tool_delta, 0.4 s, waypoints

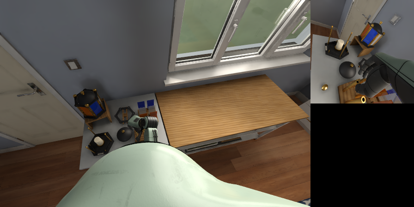R -139 850 364, -1 100 0, -80 -1 61, 30, tips 20 31 149, 31 81 150, 8 81 150, -13 48 80. Base. Camera 1787, 0 82 57, 100 0 0

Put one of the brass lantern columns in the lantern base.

R500501536500500500499t500500500m500500500r500500500
